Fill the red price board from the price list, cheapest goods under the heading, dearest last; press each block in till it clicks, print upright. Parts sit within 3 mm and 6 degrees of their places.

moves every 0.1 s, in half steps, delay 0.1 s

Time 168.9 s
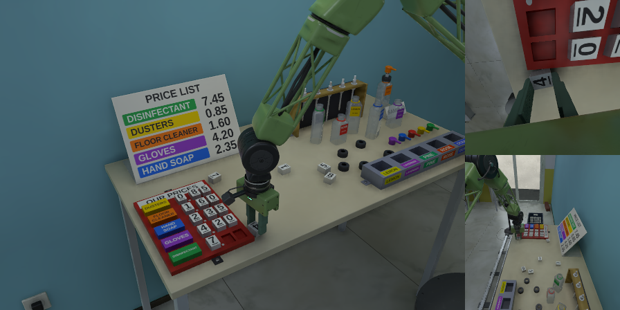C532 R510679441500600499437501578032e572519449

R491454496500452500500
R488464495500434500500
R486478494500422500500
R485490492500416500500
R482492491500416500500
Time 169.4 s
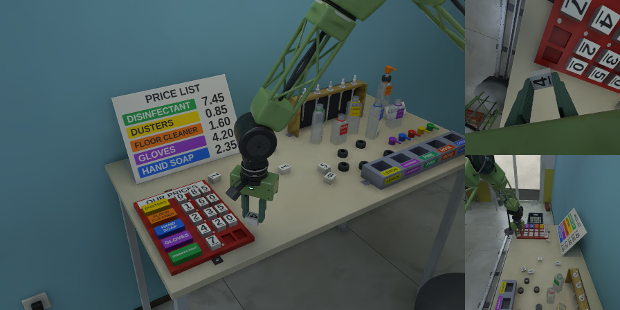C532 R507670439500600500406500535032e576514449

R482494491500416500500
R479496490500416500500
R479498490500416500500
R479500490500416500500
R479498490500416500500
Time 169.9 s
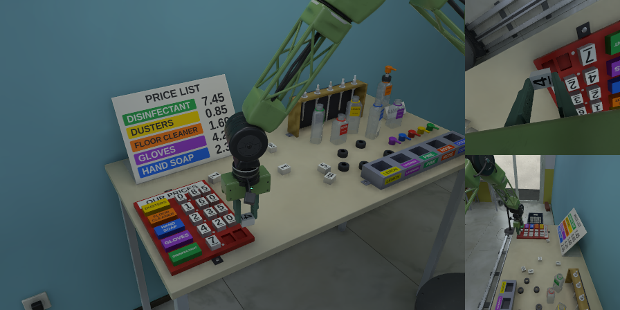C532 R502668437500600500409500459032e575516448

R482498491500416500500
R480500492498416501500
R479502490498416501500
R479502490500414500500
R481504489500414500500
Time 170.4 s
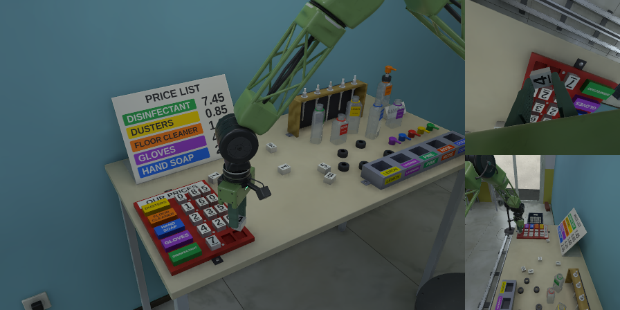C532 R497668435500600500463500407032e573518447

R480504492500416500500
R480506492501418502500
R482508491501424502500
R485518492500438500500
R487524496500456500500
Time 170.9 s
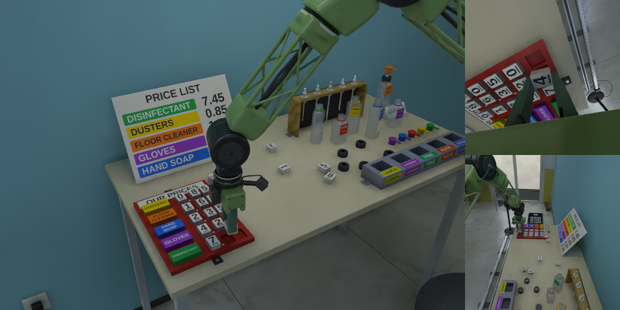C532 R492670432500600500535500406032e570522445

R492526497500478500500
R499520498
R500510500500498500500
hold
hold
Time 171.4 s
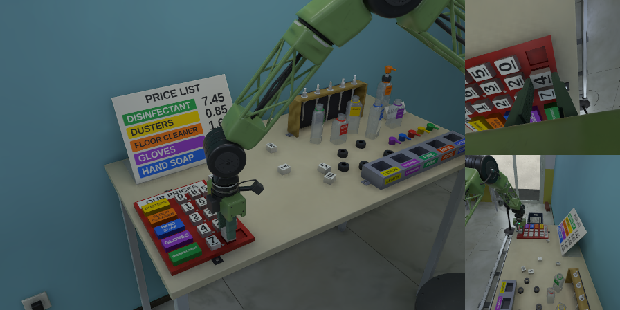C532 R490675432500600500549500413032e568526444

hold
R500504500
R500510500
R500516500
R500518500
R500522500
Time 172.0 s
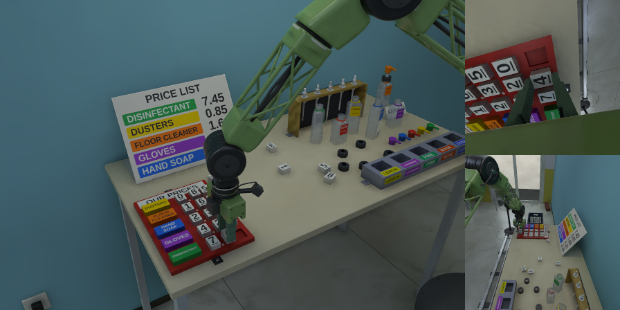C532 R490677432500600500549500413032e567528444

R500524500
R499526498
R499530498
hold
R500526500
R500514500
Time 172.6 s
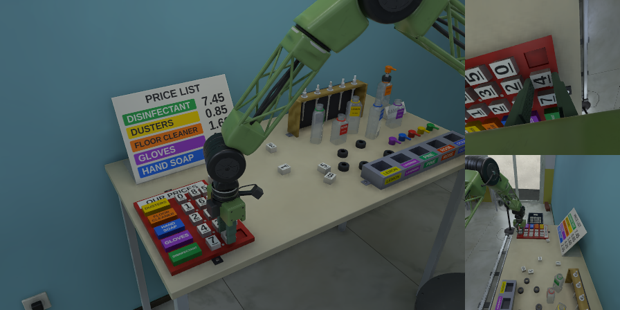C532 R490678432500600501549500413032e566529444

R500500500
R500498500
hold
hold
R499498498498500501510
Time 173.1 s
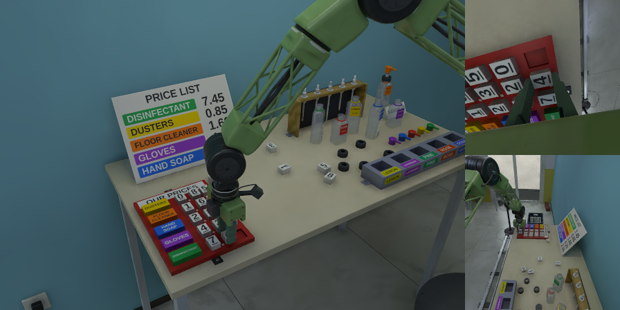C532 R490678432500600500549500413032e566529444

hold
R500498500
hold
hold
hold
R500484500
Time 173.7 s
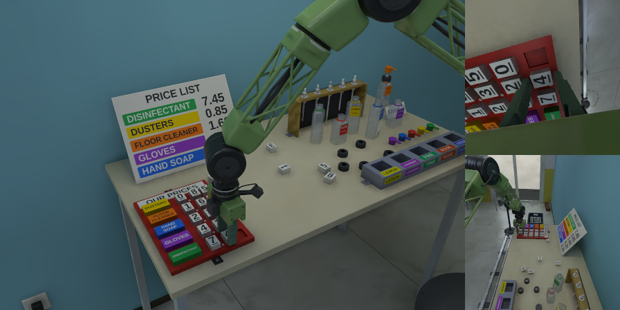C532 R490678431500600500549500413043e566528444

R505466504
R524456526
R548462550
R564472568500498500500
R573486573500496500500
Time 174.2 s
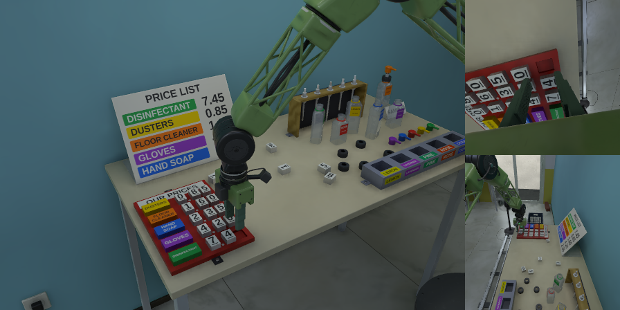C532 R497670439500600500549500413043e571520448

R576498578502494499500
R576500578
R576500578499496498500
R576500578499496498500
R577500580500496500500
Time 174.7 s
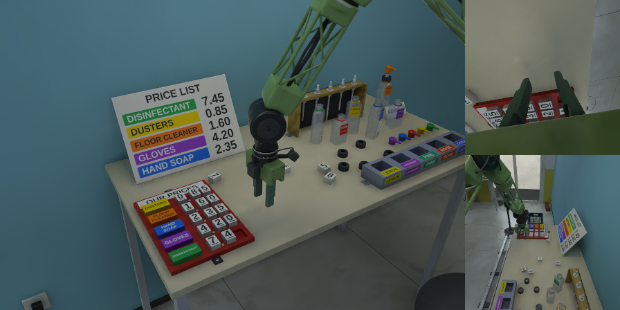C532 R517669459500600499553500415043e579509461

R576500578502494499500
R576500578
R576500578501496497500
R576498578500496500500
R576500578500494500500
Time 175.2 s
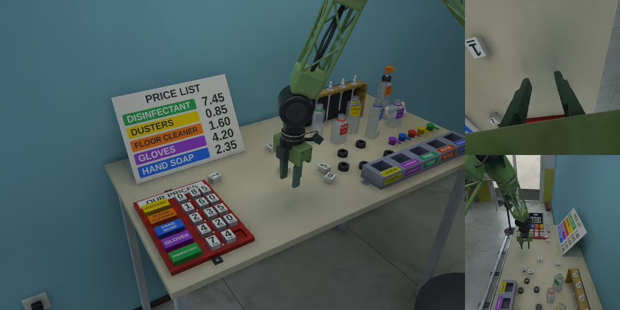C532 R538669480500600500557500418043e586501475

R576500578
R576500578502496499500
R576502578502496499500
R575504576499496498500
R568510571499496498500
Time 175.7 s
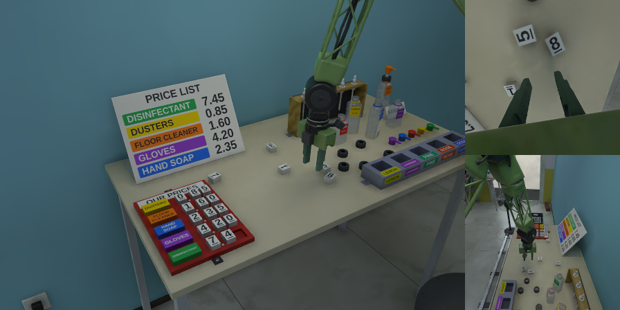C532 R558669501500600500560500420043e593496491

R558518560
R538524539
R520524521
R508516507
hold
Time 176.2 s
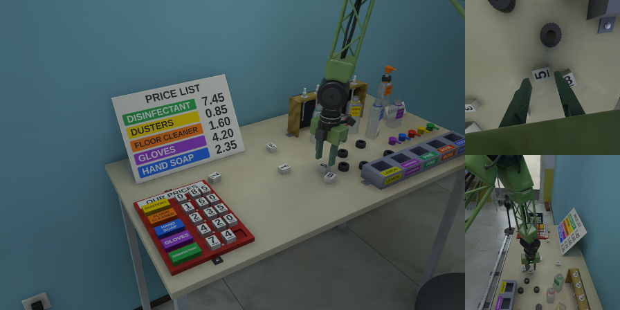C532 R569674512500600500561500421043e595498504

hold
hold
R500516500
R500532500
R498534501
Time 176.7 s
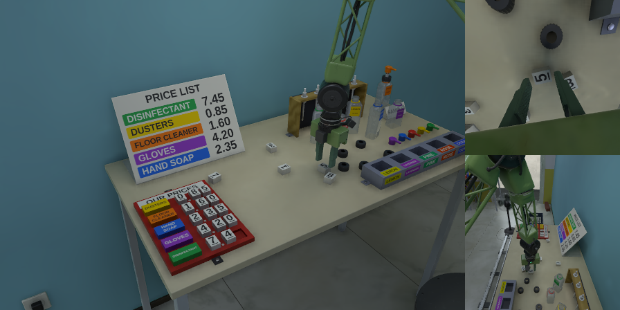C532 R569676512500600500561500421043e593499505

R500524500
R500512500
hold
hold
hold
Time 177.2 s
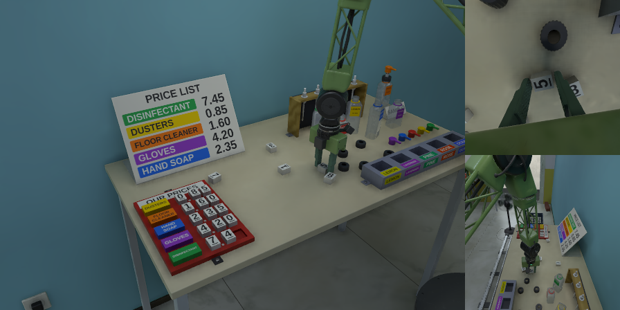C532 R569681512500600500561500421043e589504506

R500500500500500500460
R500500500500500500460
R500500500500500500460
hold
hold
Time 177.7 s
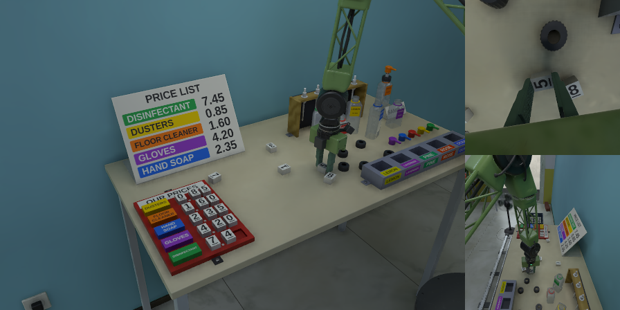C532 R569681512500600500561500421033e589504506

hold
hold
hold
R500484500
R499464498
R485446483
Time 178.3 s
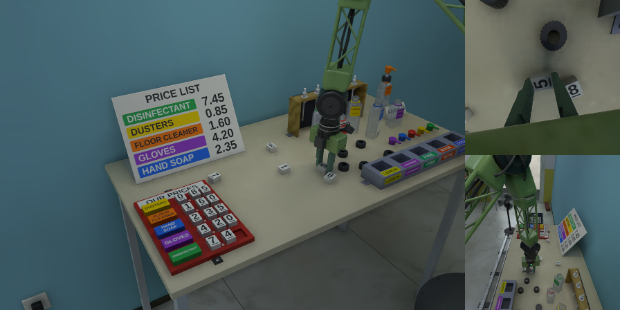C532 R569680512500600500561500421032e590503506

R467444465500502500500
R448460441
R434480428500504500500
R426494421500504500500
R425498419500504500500
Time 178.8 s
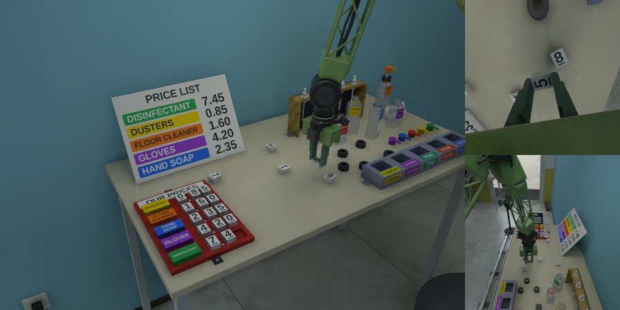C532 R559669501500600500560500420032e594496493

R425500419498504501500
R425502419498506501500
R428500420499506503500
R427500418501504502500
R425500419500504500500
